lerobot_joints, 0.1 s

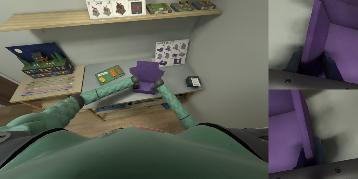R joints 3 25 -24 104 12 -80 37, 655 -258 20, 33 -6 -94, -17 -99 1, 9. L joints 36 22 -72 94 24 -76 59, 693 -37 31, 34 -5 -94, -16 -99 0, 43. Torso joints 945. Base. Camera 128 -4 888, 51 -2 -86, -3 -100 0
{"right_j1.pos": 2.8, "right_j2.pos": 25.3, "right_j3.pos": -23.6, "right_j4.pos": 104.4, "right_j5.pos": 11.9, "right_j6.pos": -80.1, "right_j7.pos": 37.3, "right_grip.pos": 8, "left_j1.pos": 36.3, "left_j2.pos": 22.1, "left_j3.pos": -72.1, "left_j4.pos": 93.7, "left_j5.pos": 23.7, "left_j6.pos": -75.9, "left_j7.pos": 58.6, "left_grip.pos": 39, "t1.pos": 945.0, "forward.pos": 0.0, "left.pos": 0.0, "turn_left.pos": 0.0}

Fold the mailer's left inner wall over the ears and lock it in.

{"right_j1.pos": 2.7, "right_j2.pos": 25.2, "right_j3.pos": -23.7, "right_j4.pos": 104.4, "right_j5.pos": 11.5, "right_j6.pos": -79.6, "right_j7.pos": 37.4, "right_grip.pos": 0, "left_j1.pos": 36.0, "left_j2.pos": 22.7, "left_j3.pos": -72.1, "left_j4.pos": 93.7, "left_j5.pos": 23.2, "left_j6.pos": -75.0, "left_j7.pos": 58.5, "left_grip.pos": 30, "t1.pos": 944.5, "forward.pos": 0.0, "left.pos": 0.0, "turn_left.pos": 0.0}
